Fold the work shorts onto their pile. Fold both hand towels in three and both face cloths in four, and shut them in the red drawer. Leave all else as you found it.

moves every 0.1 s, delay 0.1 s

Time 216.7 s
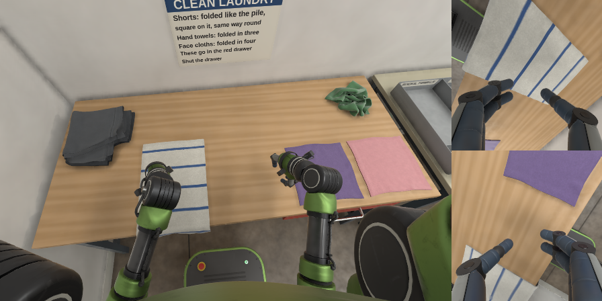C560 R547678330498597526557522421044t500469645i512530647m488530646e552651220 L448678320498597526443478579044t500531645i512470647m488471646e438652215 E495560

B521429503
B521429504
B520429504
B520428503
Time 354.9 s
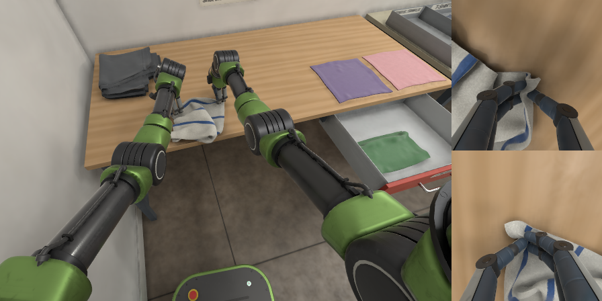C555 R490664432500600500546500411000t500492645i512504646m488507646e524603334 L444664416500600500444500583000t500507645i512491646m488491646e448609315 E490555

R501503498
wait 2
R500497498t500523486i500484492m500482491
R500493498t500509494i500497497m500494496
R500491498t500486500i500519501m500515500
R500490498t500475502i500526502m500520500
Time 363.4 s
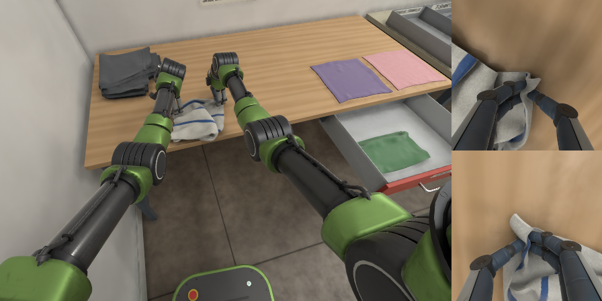C555 R489664430499600500547500412004t500490643i512510644m488510645e524606332 L444664416500600500444500583000t500507645i512492646m488491646e448609315 E490555

Rt500518491i500486495m500486494
Rt500517491m500486494
hold
Rt500517491
Rm500486494
hold
Ri500487495
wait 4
R500496498 L500494499
R501489498 L500488498
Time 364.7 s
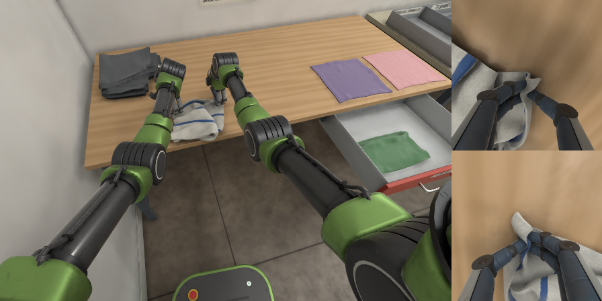C555 R489664430500600500547500412000t500492642i512508644m488508644e524606332 L444663416500600500444500583000t500507645i512492646m488491646e448609315 E490555

R501482498 L500481498
R501476497 L500476497
R501472496501501500500i500487494 L500473496501501500500
R501470495502501500500 L501471496502502500500
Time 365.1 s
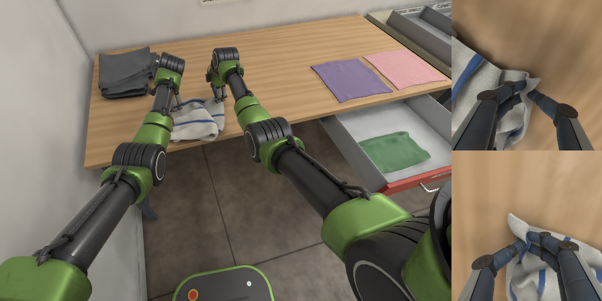C555 R489658429500600500546500411000t500492642i512508644m488508644e525608331 L445657415500600500444500583000t500507645i512492646m488491646e448610314 E490555

R503468494504500501500 L502470495504505501500
R505465492506500501500 L503467494505507502500
R508463490507500501500 L505464492506508503500
R510460489507500501500 L506460491507509503500
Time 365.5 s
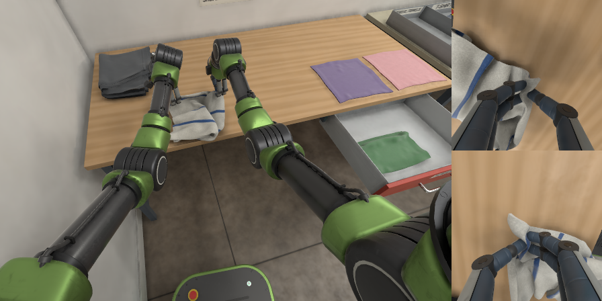C555 R490647427498600506546506411000t500492642i512508644m488508644e526613328 L445646414498600506450494586000t500507645i512492646m488491646e449613312 E490555

R512458487507500502500 L507459490507509503500
R513458487507501502500 L507458491507509502500
R513457487507501502500 L508458491507508502500
R512458488507500501500 L508458492507507502500
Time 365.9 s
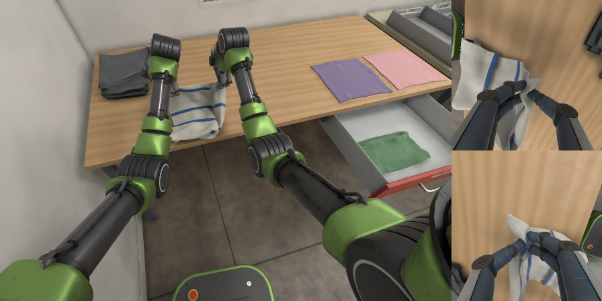C555 R494633424496599515545515412000t500492642i512508644m488508644e528618325 L448632411496599514459486590000t500507645i512492646m488491646e449617310 E490555

R511458488507500501500 L508458493508506502500
R511459489508500501500 L508458494508505502500
R512458489508500501500 L509458494509504502500
R513458489509500501500 L509458494509504502500
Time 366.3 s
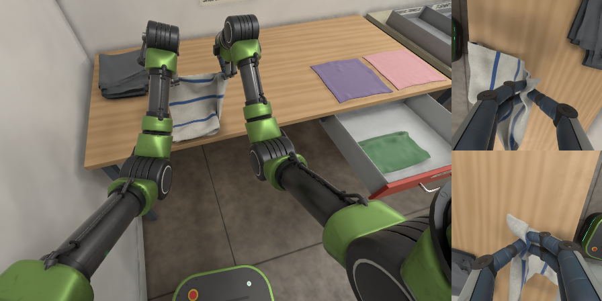C555 R498619421495597524545524414000t500491643i512508644m488508644e529619324 L451618410495597524465476591000t500507645i512492646m488491646e451617309 E490555

R513457489509500500500 L510457495509504502500
R512459490508500500500 L510459496508503502500
R509470493506500500500 L507471497
L503485497503501501500
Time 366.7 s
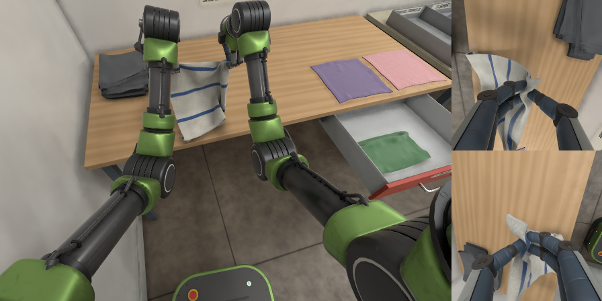C555 R502606418494594533545532417000t500491643i512508644m488508644e530619325 L454605409494594533469467589000t500507645i512492646m488491646e453615310 E490555

Rt500518490
L500498499
hold
hold
R500499498
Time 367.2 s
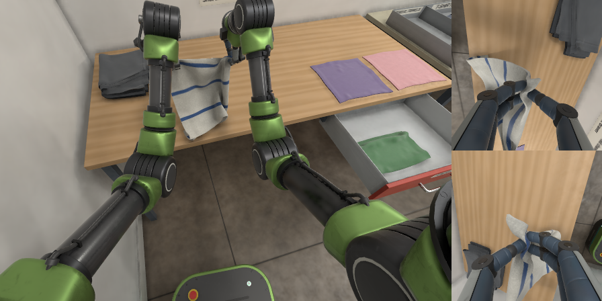C555 R503605418494594534545533417000t500491643i512508644m488508644e530619325 L454604409494594534470466589000t500507645i512492646m488491646e453615310 E490555

hold
R500497498 L499497499
R499492499e500492501 L499493499e499492501
R499486499e500485501 L499486499e499486501
R500480499e500479500 L500480498e499479500
R500475498e500475500 L500475498e499475500
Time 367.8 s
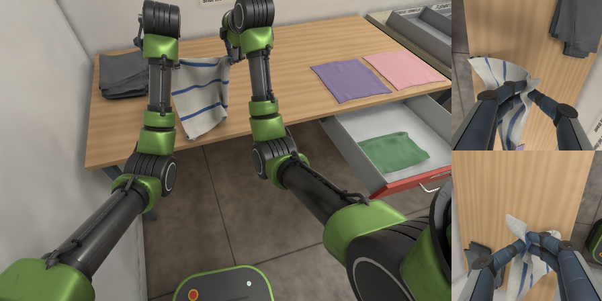C555 R503604418494594534545533417000t500491643i512508644m488508644e530618325 L454604409494594534470466589000t500507645i512492646m488491646e453614310 E490555

R500469498e500471502 L500470498e500471502
R500466498e499469504 L500466499e500468503
R500468499e499469503 L500468499e500469503
R500471499e500471502 L500470499e499471502
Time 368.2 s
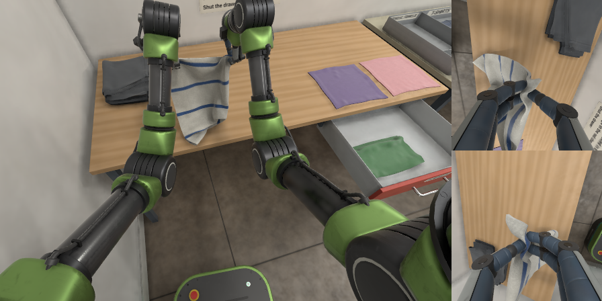C555 R503603417494594534545533417000t500491643i512508644m488508644e530617326 L454603409494594534470466589000t500507645i512492646m488491646e454613311 E490555

R500472499e500472501 L500472498e499472501
R500472499e500472501 L500472498e499472501
R500472498e500472501 L500473498e499472500
R500472498e500472501 L499473499e499472501
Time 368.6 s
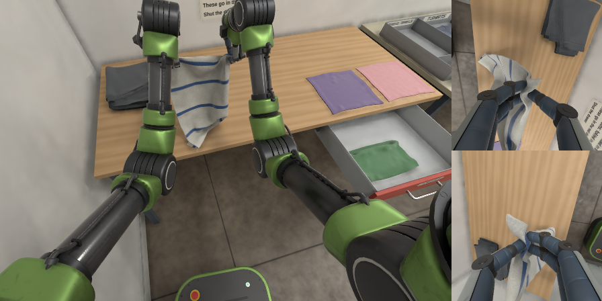C555 R503603418494594534545533417000t500491643i512508644m488508644e530617326 L454602409494594534470466589000t500507645i512492646m488491646e454613311 E490555

R500473498e500473501 L499473499e499473501
R500474499e500473501 L499474499e499473501
R499473499e500472501 L500473499e499472501
R500472499e500471501 L500472498e499471501
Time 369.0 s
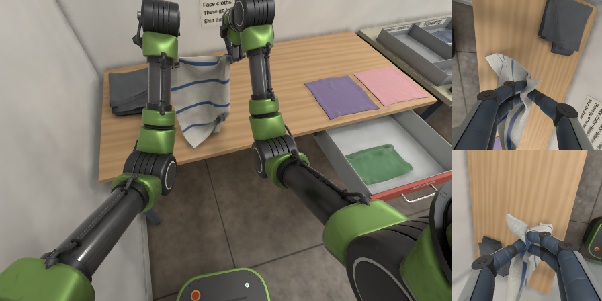C555 R503603417494594534545533417000t500491643i512508644m488508644e530617326 L454602409494594534470466589000t500507645i512492646m488491646e454613311 E490555

R500471498e500471501 L500471498e499471501
R500471498e500471501 L500471498e499471501
R500471498e500471501 L500471498e499471501
R500472499e500471501 L500472499e499471501
